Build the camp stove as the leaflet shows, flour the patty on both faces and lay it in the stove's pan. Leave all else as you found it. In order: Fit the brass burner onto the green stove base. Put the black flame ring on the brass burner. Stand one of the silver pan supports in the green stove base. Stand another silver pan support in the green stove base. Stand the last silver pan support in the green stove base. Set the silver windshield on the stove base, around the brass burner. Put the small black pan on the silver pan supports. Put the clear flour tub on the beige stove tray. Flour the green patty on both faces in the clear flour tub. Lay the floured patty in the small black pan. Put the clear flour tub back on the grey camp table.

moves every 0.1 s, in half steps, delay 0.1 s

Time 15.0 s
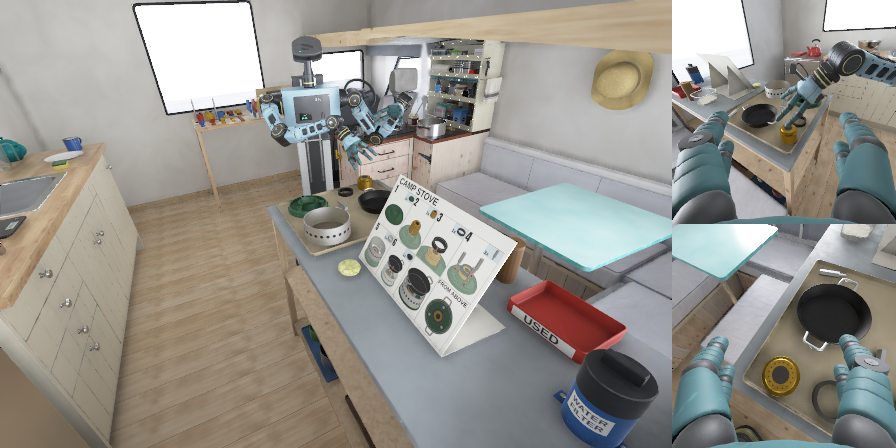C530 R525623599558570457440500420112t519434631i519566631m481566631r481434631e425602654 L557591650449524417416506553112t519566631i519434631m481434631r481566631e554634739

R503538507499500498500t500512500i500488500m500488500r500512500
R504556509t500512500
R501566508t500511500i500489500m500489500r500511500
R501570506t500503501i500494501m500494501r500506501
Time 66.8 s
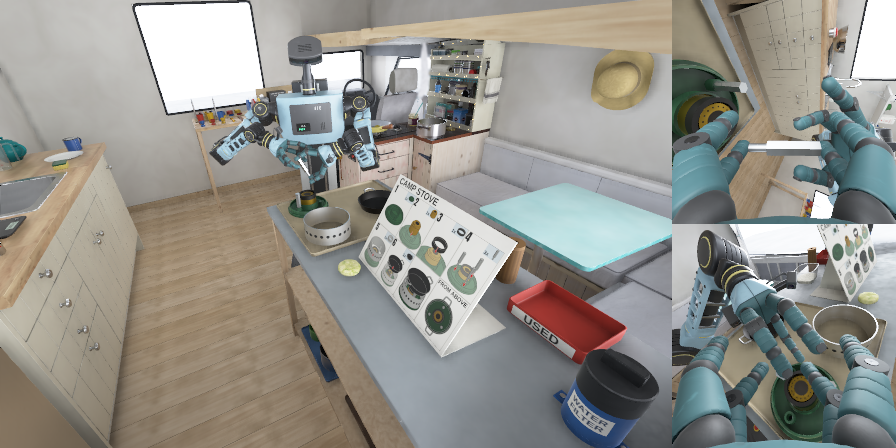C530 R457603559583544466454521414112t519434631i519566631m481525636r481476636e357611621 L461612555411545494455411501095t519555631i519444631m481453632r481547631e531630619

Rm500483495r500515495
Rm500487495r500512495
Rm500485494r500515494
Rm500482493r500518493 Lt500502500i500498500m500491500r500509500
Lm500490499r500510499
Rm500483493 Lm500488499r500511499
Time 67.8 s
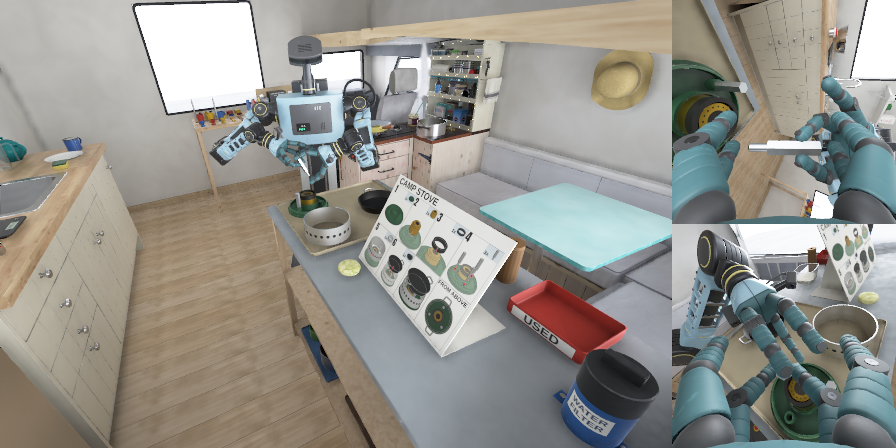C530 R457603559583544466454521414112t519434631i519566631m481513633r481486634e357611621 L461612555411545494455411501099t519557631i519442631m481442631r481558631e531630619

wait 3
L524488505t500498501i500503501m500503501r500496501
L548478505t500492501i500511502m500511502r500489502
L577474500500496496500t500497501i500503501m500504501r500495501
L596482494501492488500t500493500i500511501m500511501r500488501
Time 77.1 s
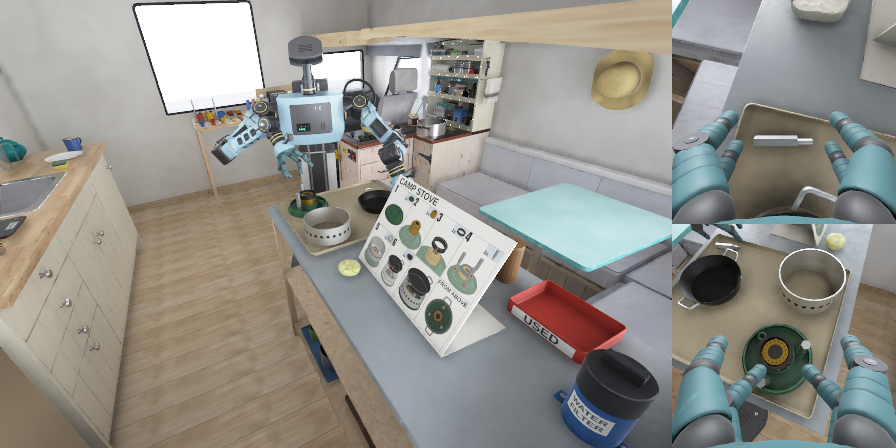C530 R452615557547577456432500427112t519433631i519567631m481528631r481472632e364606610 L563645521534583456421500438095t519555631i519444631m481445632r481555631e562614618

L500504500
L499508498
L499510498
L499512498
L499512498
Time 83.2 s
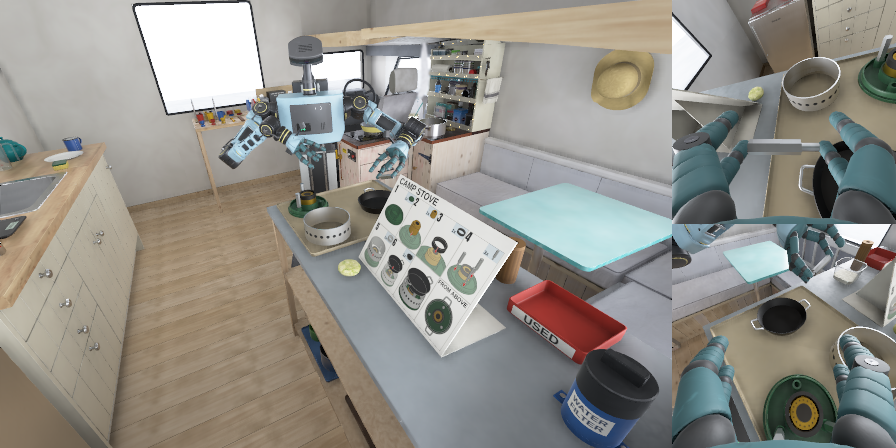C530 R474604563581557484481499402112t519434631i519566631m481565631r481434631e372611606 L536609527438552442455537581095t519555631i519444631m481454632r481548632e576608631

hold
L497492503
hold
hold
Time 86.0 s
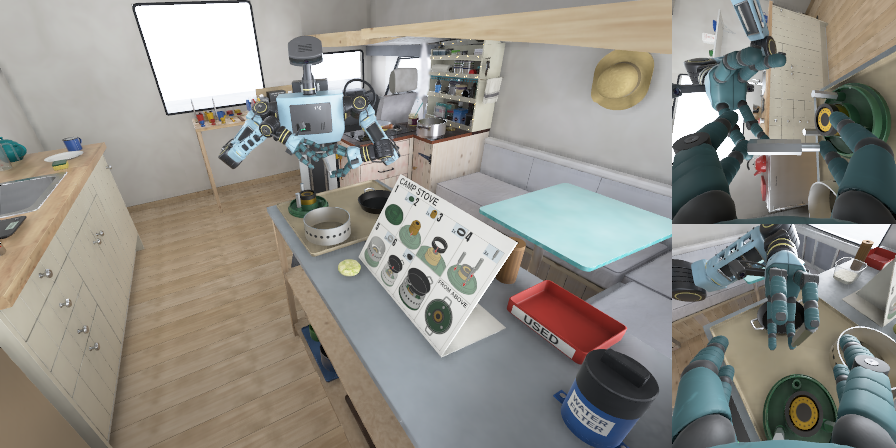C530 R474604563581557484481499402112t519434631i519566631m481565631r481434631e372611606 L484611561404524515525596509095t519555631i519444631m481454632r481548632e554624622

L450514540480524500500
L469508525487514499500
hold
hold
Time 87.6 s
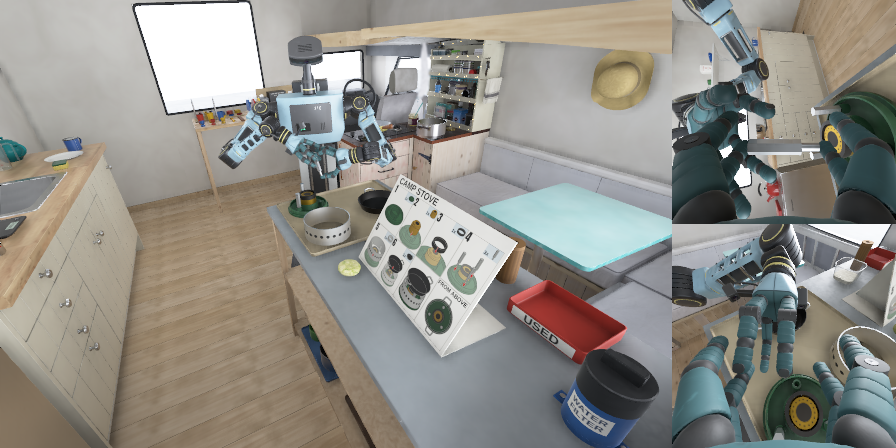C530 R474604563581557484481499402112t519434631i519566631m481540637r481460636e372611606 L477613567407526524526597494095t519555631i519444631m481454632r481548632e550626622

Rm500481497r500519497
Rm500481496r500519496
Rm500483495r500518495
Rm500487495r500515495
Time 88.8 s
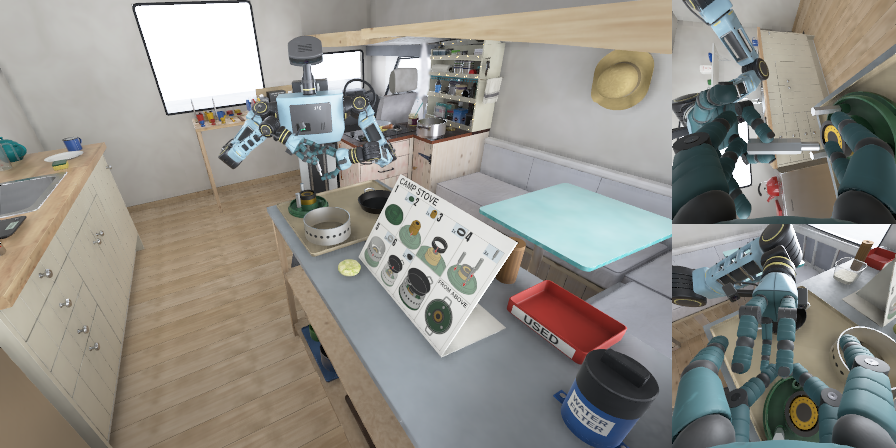C530 R474604563581557484481499402112t519434631i519566631m481514633r481487633e372611606 L477613567407526524526597494099t519557631i519442631m481444631r481557632e550626622

Lm500501500r500499500
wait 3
L521494497
L543486489
L564480482505496502500
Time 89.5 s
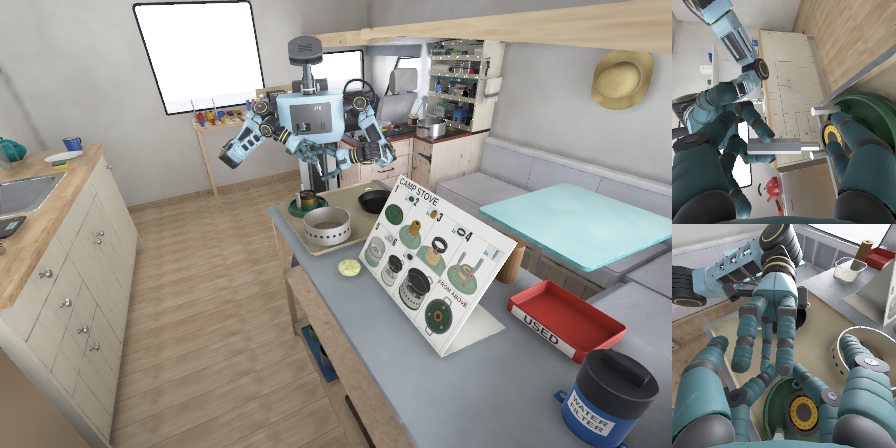C530 R473604563581557484481499402112t519434631i519566631m481514633r481487633e372611606 L477613567407526524526597494099t519557631i519442631m481443631r481558631e550626622

R501498502 L568476476512492503500
R504492498500500504500 L555476475520484506500
R507484492501500508500 L534480474528478509500
R511478486501502513500 L519482474533474509500
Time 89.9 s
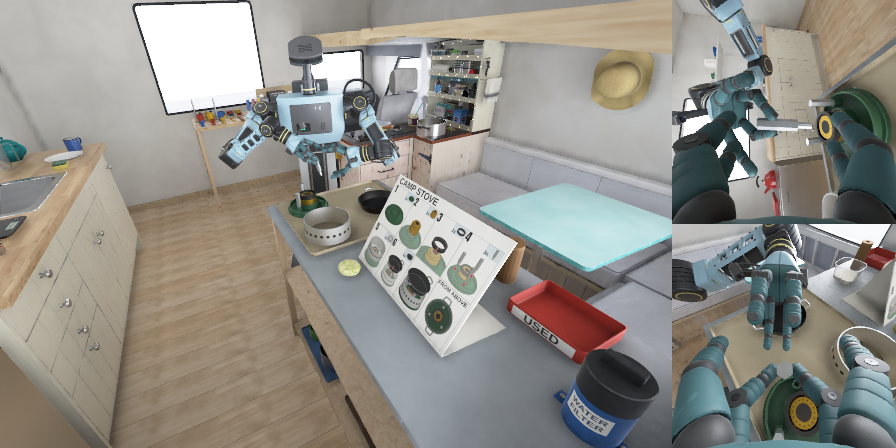C530 R474604563580557484481499402112t519434631i519566631m481514633r481487633e373610606 L488610563405523522524597501099t519557631i519442631m481443631r481558631e554623621

R516480482503502516500 L513484475535472510500
R519496478502502519500 L510484474535470510500
R522516477503502521500 L511484475536470512500
R519540478502502519500 L510482474536470512500
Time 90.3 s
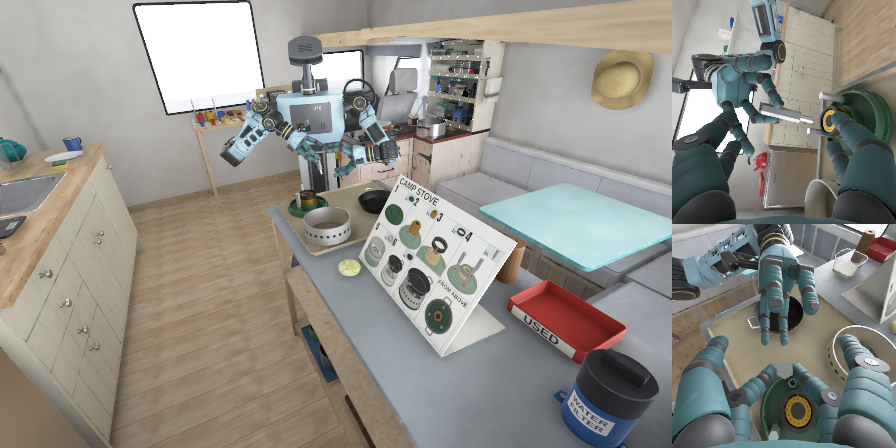C530 R476601560575564485481499402112t519434631i519566631m481514633r481487633e378606600 L490607558402515510517596524099t519557631i519442631m481443631r481558631e555624624

R515558485503502516500 L510484474536472512500
R512566488501502513500 L510482474535472510500
R508568490502502510500 L509482476535470510500e514502518
R507562490501500508500 L509482476535470510500
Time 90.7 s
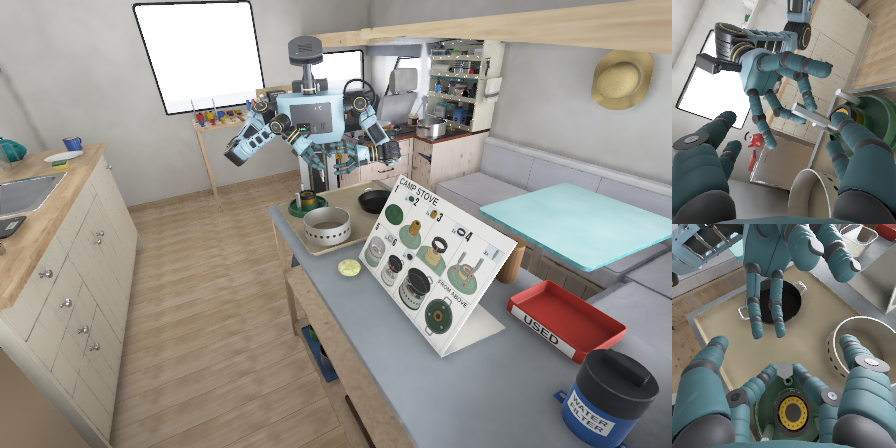C530 R479610556568572485480499402112t519434631i519566631m481514633r481487633e382605598 L492604553400508496505589545099t519557631i519442631m481443631r481558631e556626626

R506554493501500508500 L509482476536470512500
R505542496501500506500 L510484474536470512500
R503532497 L508482474534472511500
R502518499499500503500 L508482474534472511500
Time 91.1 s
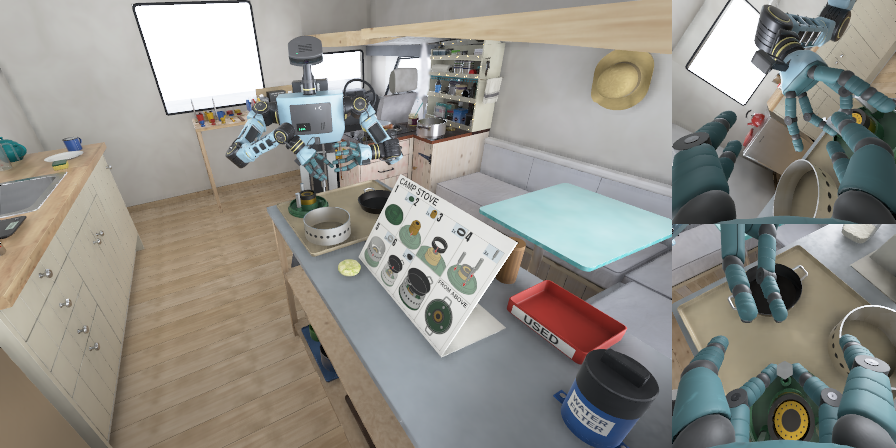C530 R480620555565575486480499402112t519434631i519566631m481514633r481487633e384608599 L494601548402504480491577563099t519557631i519442631m481443631r481558631e558626629

R500508500 L509482476535470510500
L509482476536470512500
L508480474536470512500
L508480474535470510500
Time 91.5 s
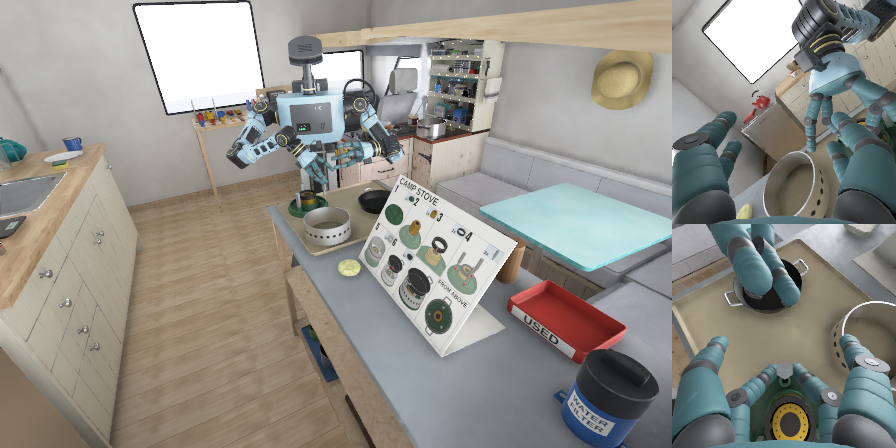C530 R481622554564575486480499402112t519434631i519566631m481514633r481487633e384608599 L496598543407504465475562575099t519557631i519442631m481443631r481558631e561625631

L508480474535470510500
L508480474535470510500
L509480476534472511500
L508482474536472512500
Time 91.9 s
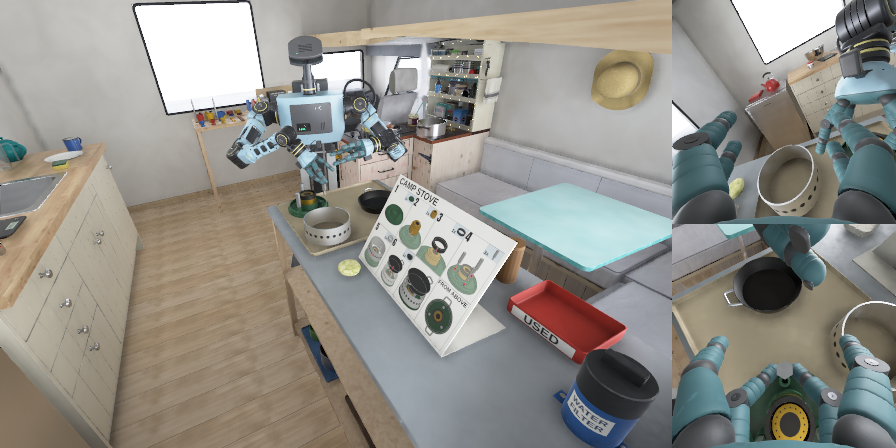C530 R481622554564576486480498402112t519434631i519566631m481514633r481487633e384608599 L497595537413508451458543580099t519557631i519442631m481443631r481558631e564623632

L508480474536470512500
L508480474535470510500
L508480474535470510500
L508480474535472510500
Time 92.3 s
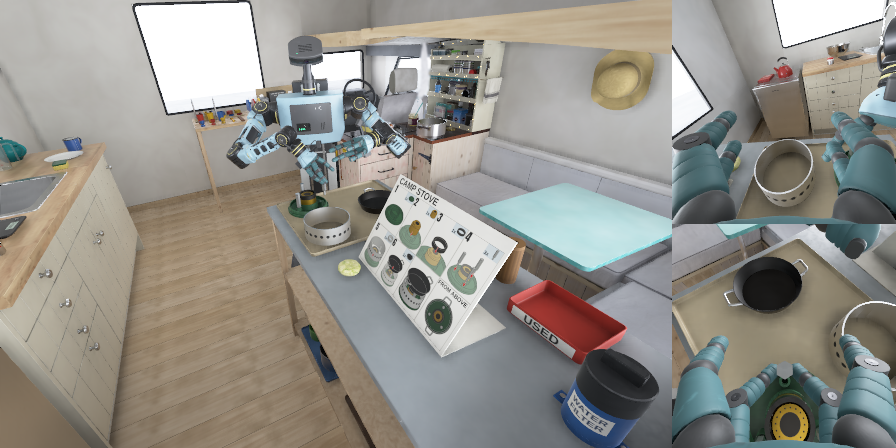C530 R481622554564576486480498402112t519434631i519566631m481514633r481487633e384608599 L499593532422514439443523579099t519557631i519442631m481443631r481558631e568618630

L507482477534472511500
L506484480528476509500
L504488485520482506500
L503490492512488503500
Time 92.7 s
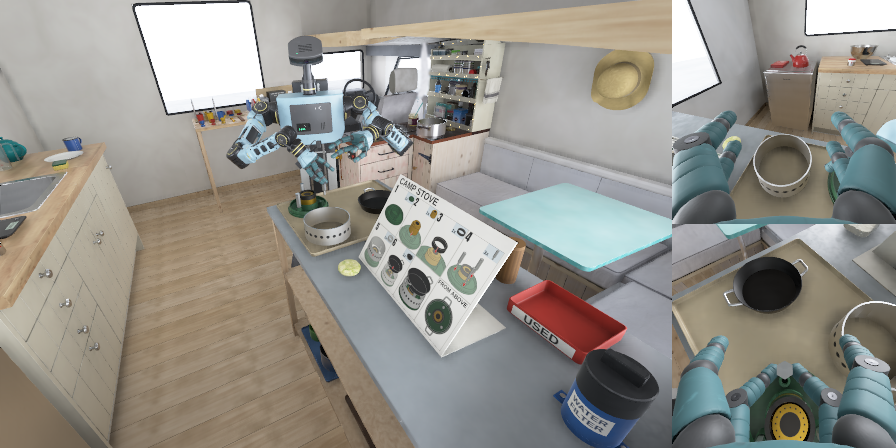C530 R481622554564576486480498402112t519434631i519566631m481514633r481487633e384608599 L501590528431523431430505571099t519557631i519442631m481443631r481558631e569614626

hold
L500498500503498501500
L499498503
hold
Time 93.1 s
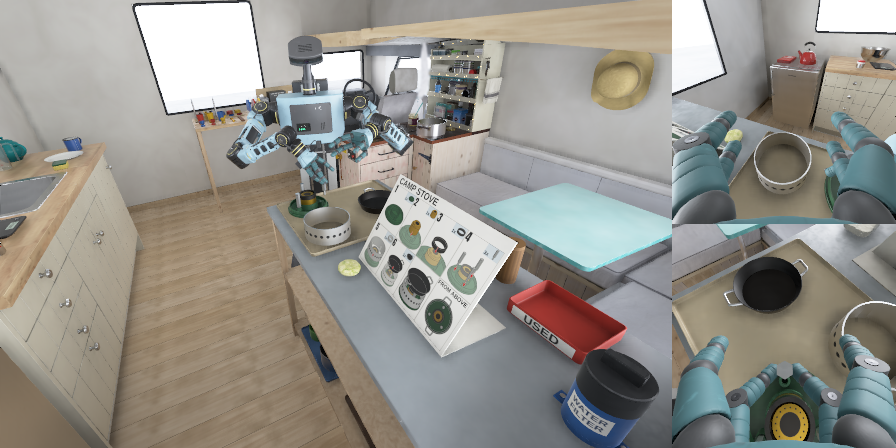C530 R481622554564576486480498402112t519434631i519566631m481514633r481487633e384608599 L501589526434526429427500568099t519557631i519442631m481443631r481558631e568613624

L499498503
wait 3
R486504502
R472510502503500501500
R468518501
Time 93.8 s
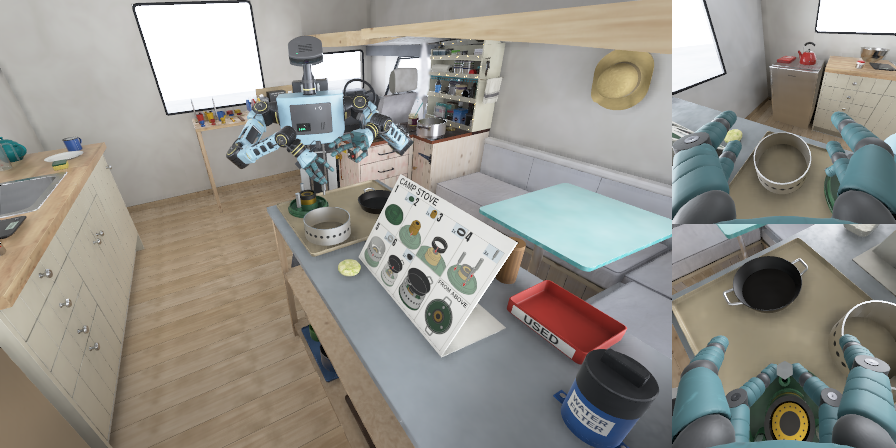C530 R480623554564576486480498402112t519434631i519566631m481514633r481487633e384608599 L502589526434526429427499568099t519557631i519442631m481443631r481558631e568613624

R474524501
R485526500
R492530501
R497532503
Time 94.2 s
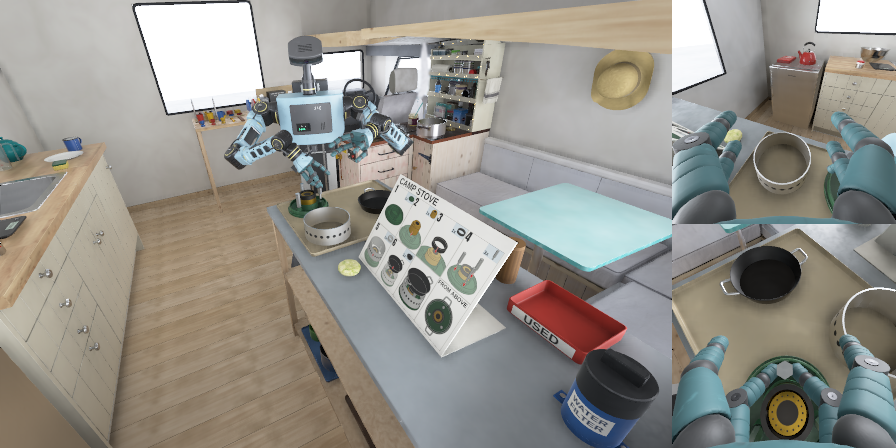C530 R476627554564576487480500402112t519434631i519566631m481514633r481487633e381610601 L501589526434526429427500568099t519557631i519442631m481443631r481558631e568613624

R499534503
R499536503
R497538503
R498532501
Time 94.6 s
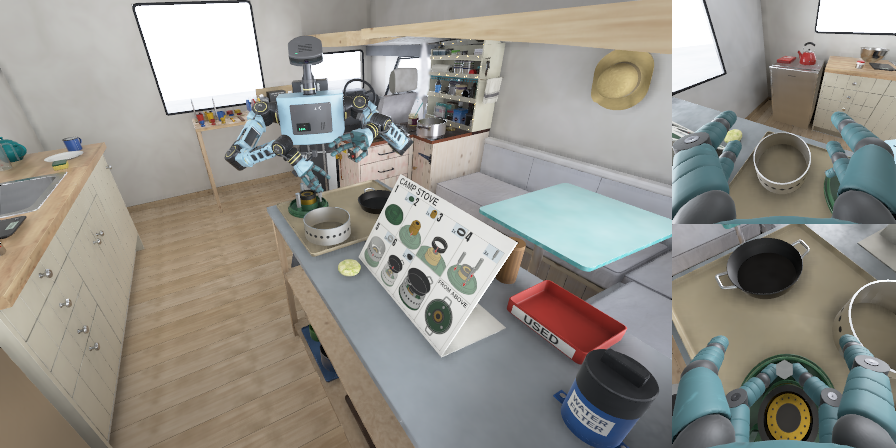C530 R476632554564576487480499402112t519434631i519566631m481514633r481487633e380612603 L501589527434525429427500568099t519557631i519442631m481443631r481558631e568613624

hold
hold
hold
hold
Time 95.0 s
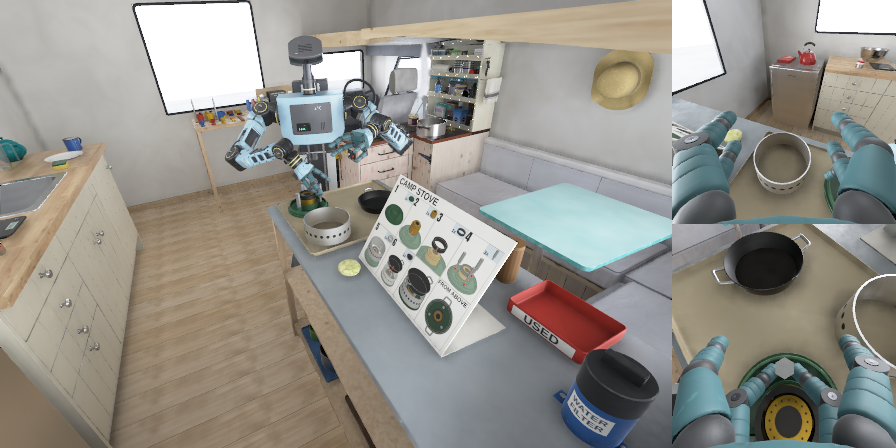C530 R476634554564576486480499402112t519434631i519566631m481514633r481487633e380613604 L501589526434526429427500568099t519557631i519442631m481443631r481558631e568613624

R499500503
R499492503
R502492504e498492495
R505492506 Le504494500
hold
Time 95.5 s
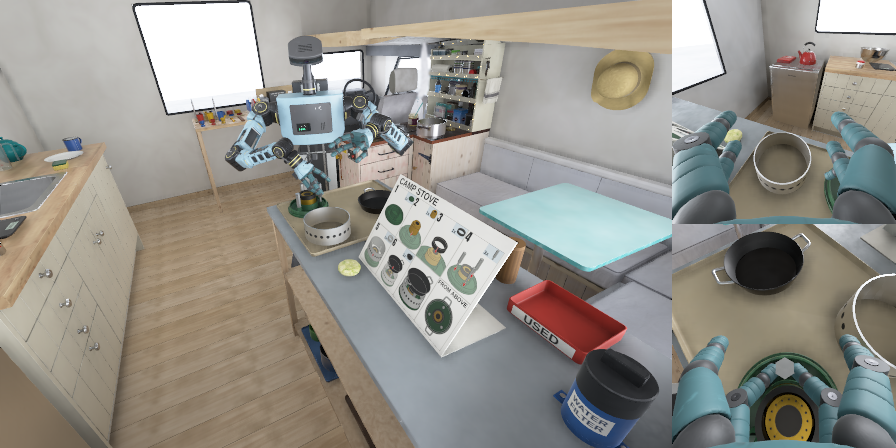C530 R476634554564576487480500402112t519434631i519566631m481514633r481487633e380613603 L501589526434526429427499568099t519557631i519442631m481443631r481558631e568613624

hold
hold
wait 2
R499500503
R499502503
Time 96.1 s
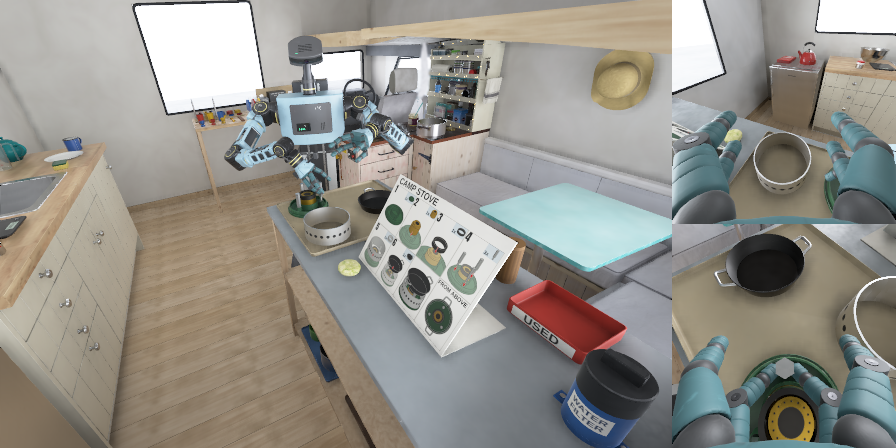C530 R476633555564576487480500402112t519434631i519566631m481514633r481487633e380612603 L501589526434526429427499568099t519557631i519442631m481443631r481558631e569612624

R499506503
R498510501
R498512501
R499514503
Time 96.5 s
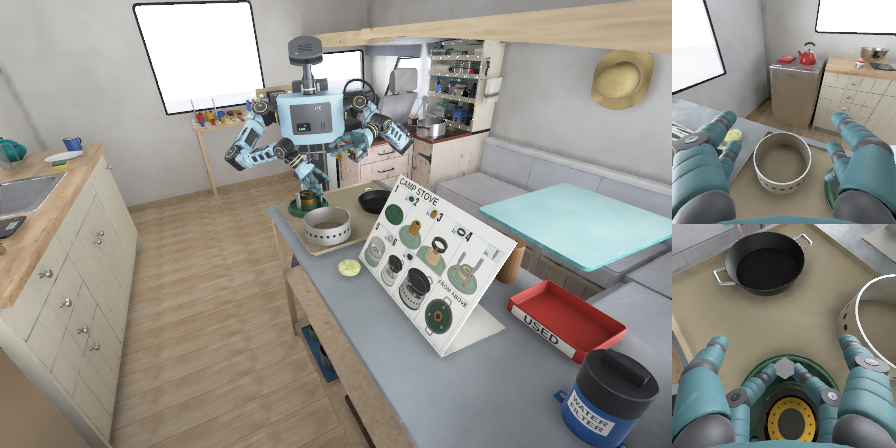C530 R476635555564576487480500402112t519434631i519566631m481514633r481487633e380612603 L501589526434526429427500568099t519557631i519442631m481443631r481558631e569612624

R499514503
R499514503
R499514503
R499514503
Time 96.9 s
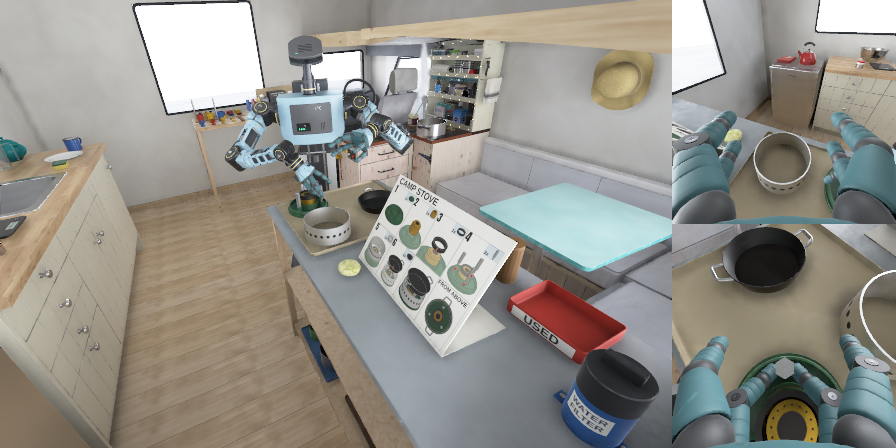C530 R477637555564576487480500402112t519434631i519566631m481514633r481487633e380613604 L501589526434526429427500568099t519557631i519442631m481443631r481558631e569612624

R498510501
hold
hold
R499498503
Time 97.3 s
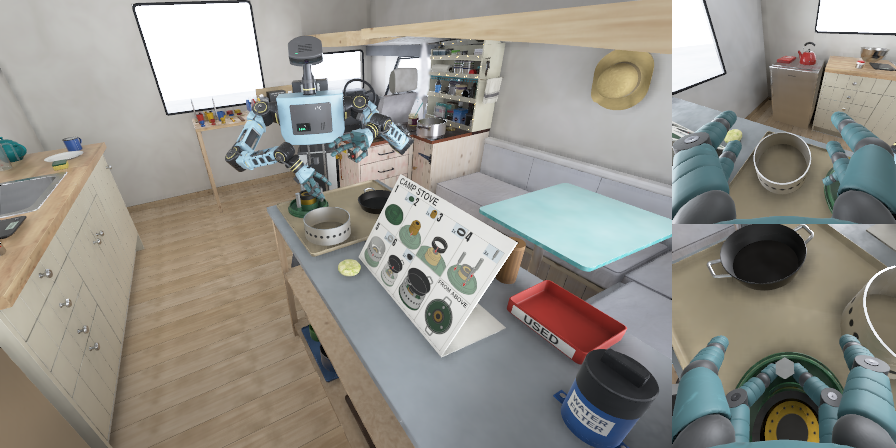C530 R477639555564576487480500402112t519434631i519566631m481514633r481487633e380614604 L501589526434526429427500568099t519557631i519442631m481443631r481558631e569612624

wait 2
Rt500499499m500511500r500489500
Rm500510500r500491499
Rt500499500m500509499r500493498
Rm500509499r500491499
Rm500508498r500490499
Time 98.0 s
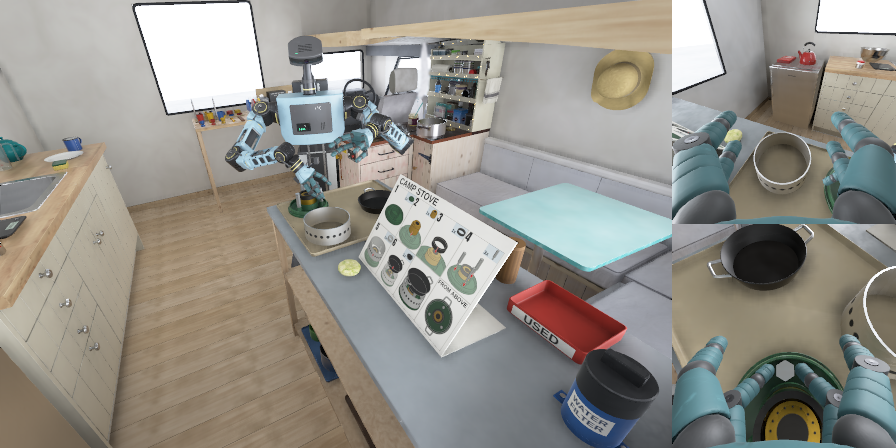C530 R477639555564576487480500402112t519433630i519566631m481522633r481480632e380614604 L501589526434526429427500568099t519557631i519442631m481443631r481558631e569612624

Rm500506499r500492500
Rm500503499
Rr500499500
hold
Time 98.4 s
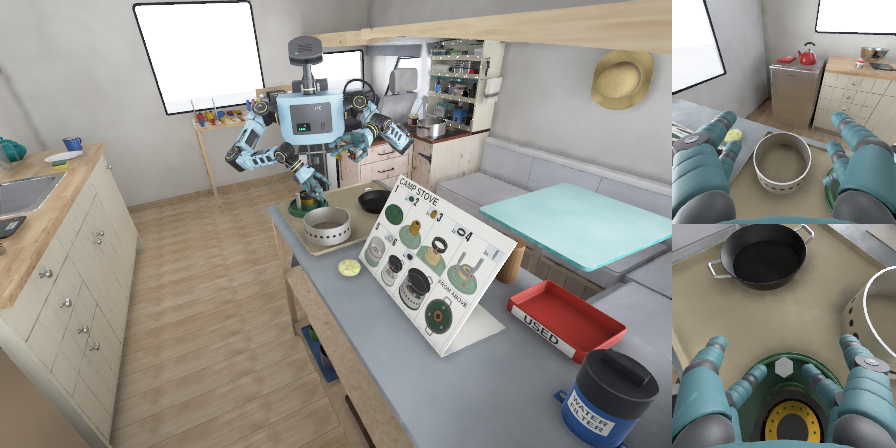C530 R477639555564576487480500402112t519433631i519566631m481528632r481472631e380614604 L501589526434526429427500568099t519557631i519442631m481443631r481558631e569612624

hold
hold
hold
hold
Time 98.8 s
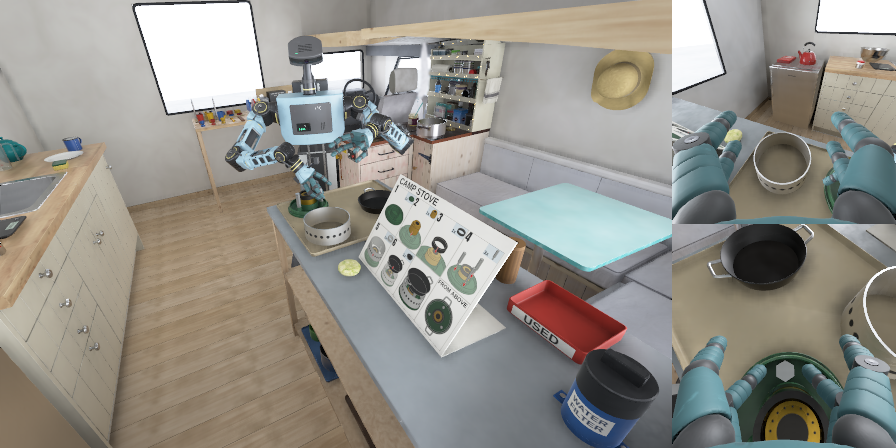C530 R477639555564576487480500402112t519433631i519566631m481528631r481472631e380614604 L501589526434526429427500568099t519557631i519442631m481443631r481558631e569612624

hold
hold
hold
R498474501t500508500i500493500m500494500r500505500
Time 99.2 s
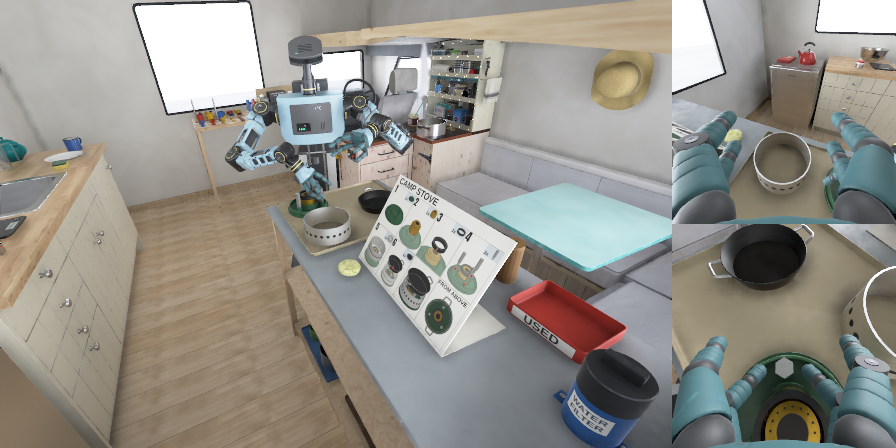C530 R477639555564576487480500402112t519433631i519566631m481528631r481472631e380614604 L501589526434526429427500568099t519557631i519442631m481443631r481558631e569612624

R498448501t500513500i500488500
R499416503i500488500r500505500
R500400500500502500500t500511500i500489500m500495500r500505500
R497402488502512499500t500511500i500489500r500504500
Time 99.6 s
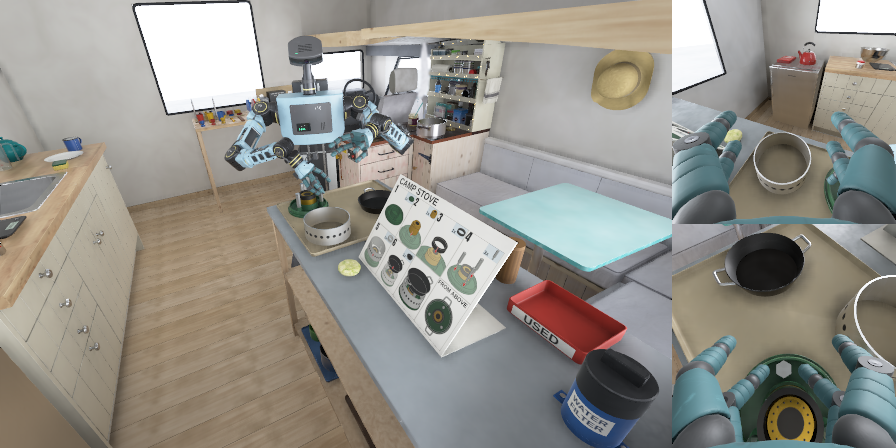C530 R476632554564576487480500402097t519444631i519557631m481524631r481476631e380612603 L501589526434526429427500568099t519557631i519442631m481443631r481558631e569612624

R492420477505524502500t500512500i500489500
R488450464508534503500t500511500i500489500
R485474456511542504500t500511500i500489500
R483490453511546504500t500512500i500489500
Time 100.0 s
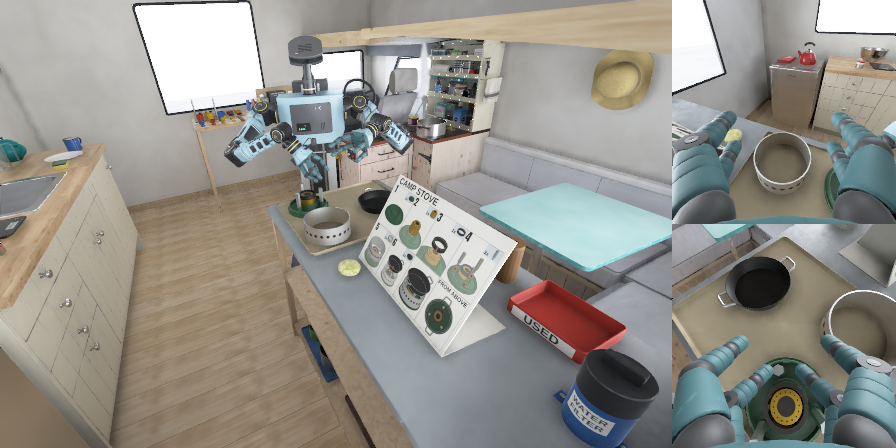C530 R475618551561577482469502405072t519457631i519545631m481520631r481480631e382606599 L501589526434526429427500568099t519557631i519442631m481443631r481558631e569612624

R482496451511548504500t500512500i500489500
R485498452510548502500t500512500i500488500
R484500450511548504500t500512500i500488500
R484498450511548504500t500506500i500488500
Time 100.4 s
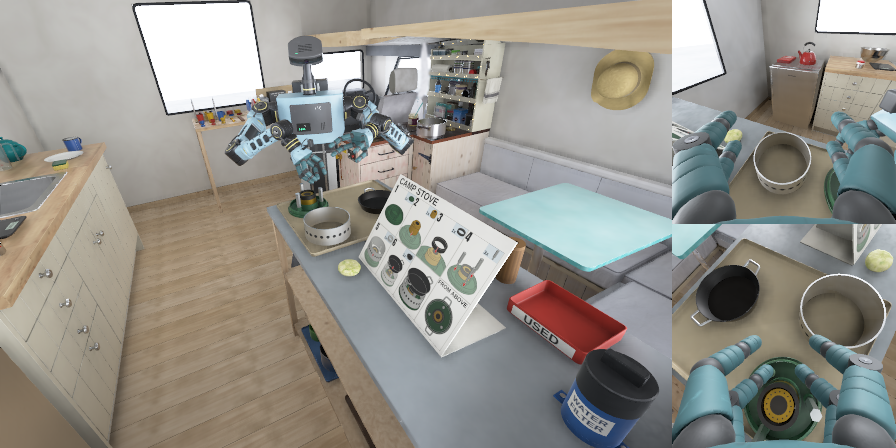C530 R473617542553580472445507417046t519471631i519533632m481520631r481480631e385604597 L501589526434526429427500568099t519557631i519442631m481443631r481558631e569612624

R484498450511548504500t500506500i500494500
R482498451511548504500t500501500r500501500
R484498450511548504500t500505498i500495498m500494498r500506498e528474483
R484498450511548504500t500501500i500497500m500500499r500500499e532474483
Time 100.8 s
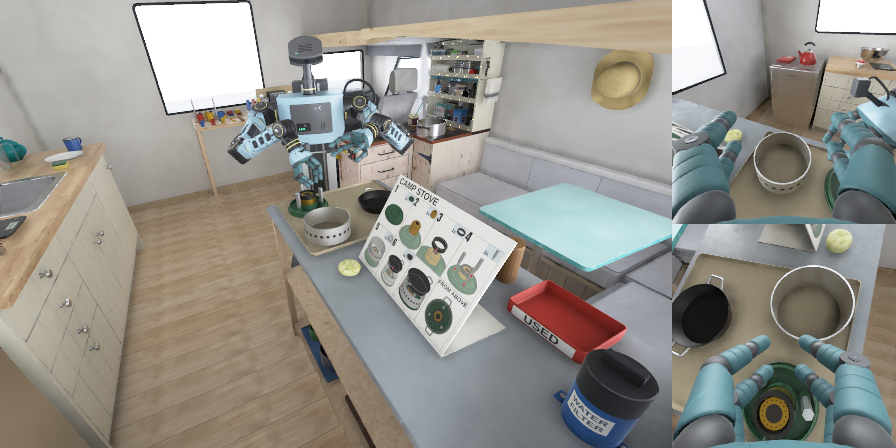C530 R470617533542583464424511436028t519479631i519523632m481520631r481480631e389601594 L501589526434526429427500568099t519557631i519442631m481443631r481558631e569612624

R484498450511548504500r500499500
R484498450511548504500m500502501
R483498448509548505500
R484498450509548505500
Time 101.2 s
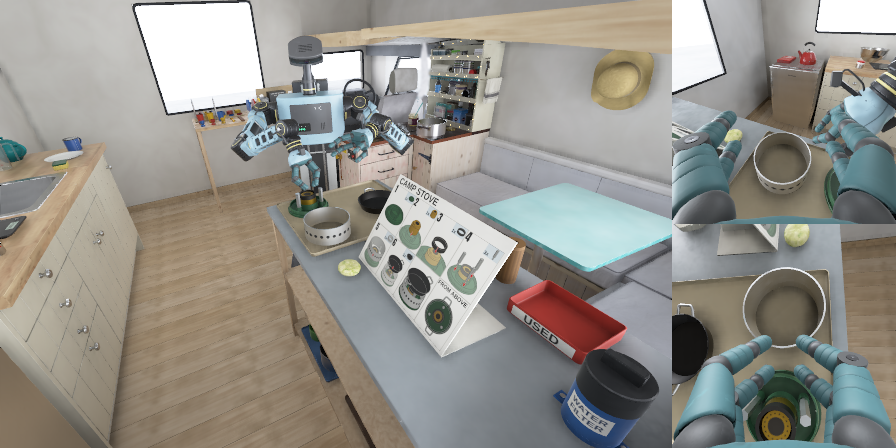C530 R467617524530587460409513460024t519480631i519520631m481519631r481481631e395597591 L501589526434526429427500568099t519557631i519442631m481443631r481558631e569612624

R484496450509548505500
R484498450511548504500
R484506450511546504500
R485534456508542503500
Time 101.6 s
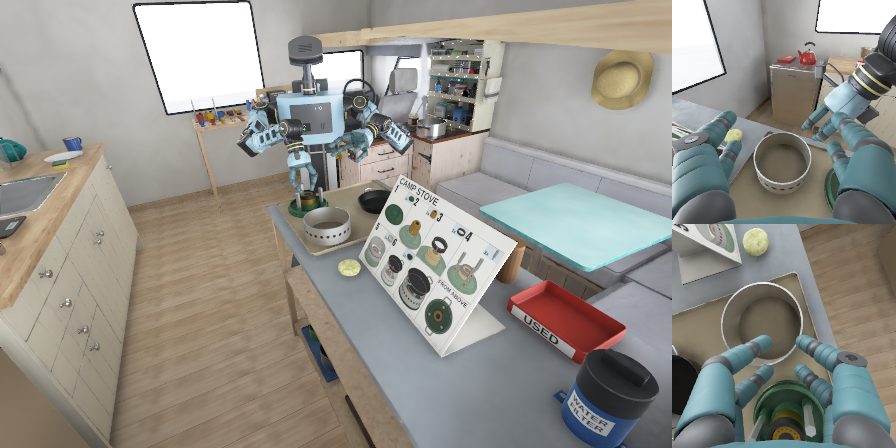C530 R464617515516590459402512487024t519480631i519520632m481520631r481480631e403592589 L502589526434526429427500568099t519557631i519442631m481443631r481558631e569612624

R485562463506536504500
R489576476503524503500
R494570487
R497548497500506500500
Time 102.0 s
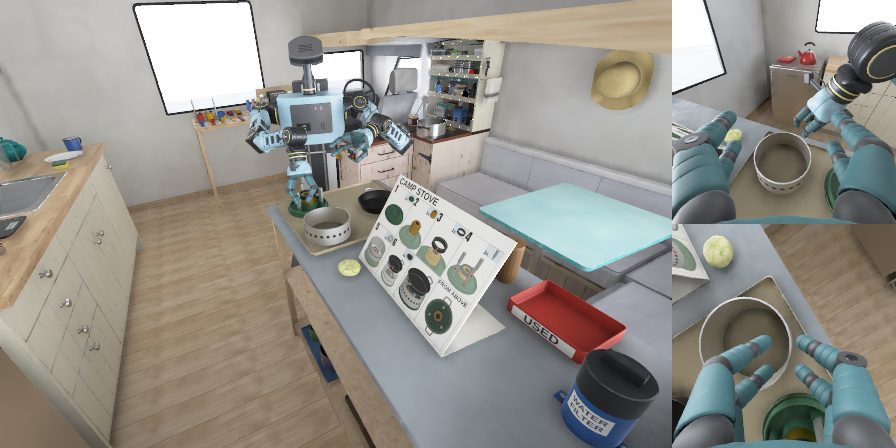C530 R462625508506592462401510509024t519480631i519520632m481520631r481480631e412589589 L502589526434526429427499568099t519557631i519442631m481443631r481558631e569612624

hold
hold
hold
hold
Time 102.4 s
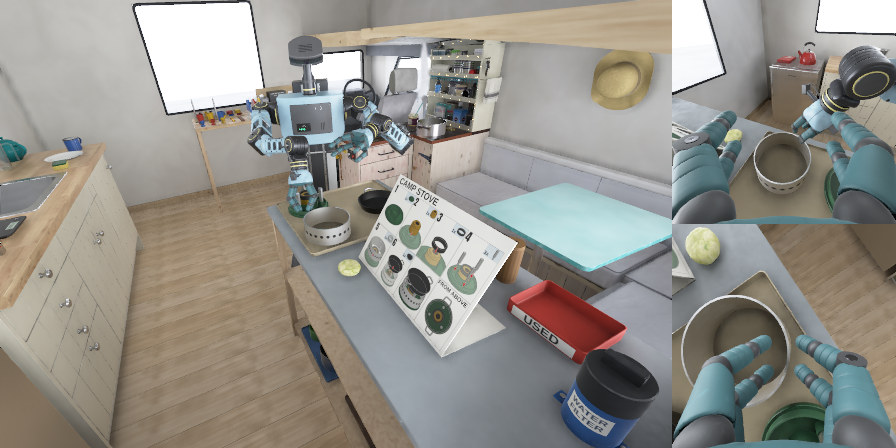C530 R462631507505592462401510512024t519480631i519520632m481520631r481480631e414591590 L502589526434526429427499568099t519557631i519442631m481443631r481558631e569612624

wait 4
R495498504
hold
hold
hold
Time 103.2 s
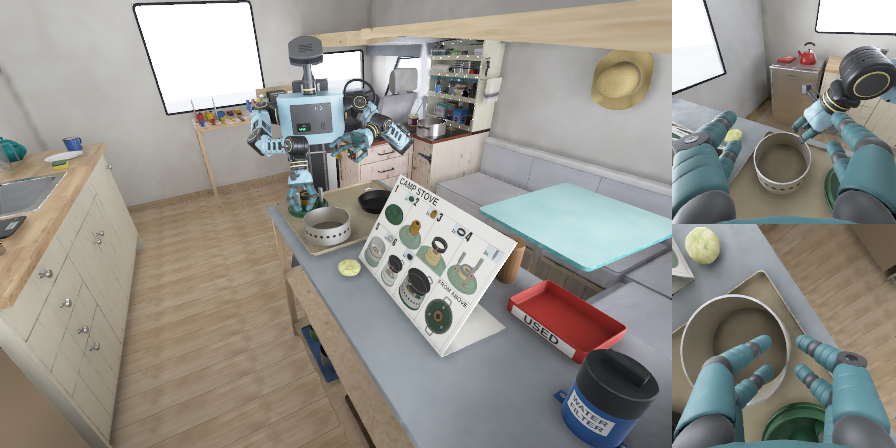C530 R462631508505592461401510512024t519480631i519520632m481520631r481480631e413592590 L502589526434526429427499568099t519557631i519442631m481443631r481558631e569612624

R498516505
R498534505499498498500
R498550505
R497558503
R497556503
